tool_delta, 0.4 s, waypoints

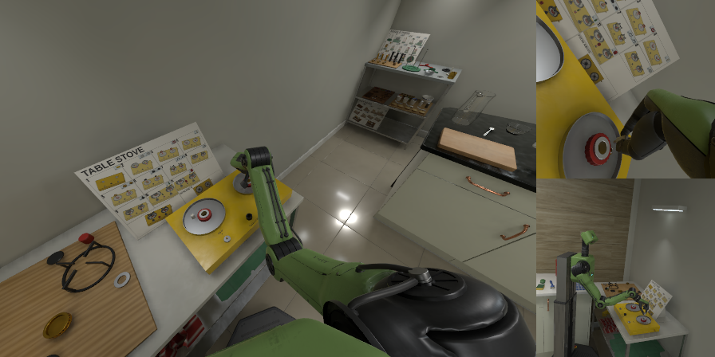R -93 532 512, 17 93 34, -81 -7 58, 0, tips 15 37 124, 16 58 126, 7 45 63, -10 43 56. Base. Head -18 48. Camera 1515, 0 74 67, 100 0 0

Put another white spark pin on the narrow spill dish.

R500501500500500500501t502514495i502487496m500500500r500499500 B500500472
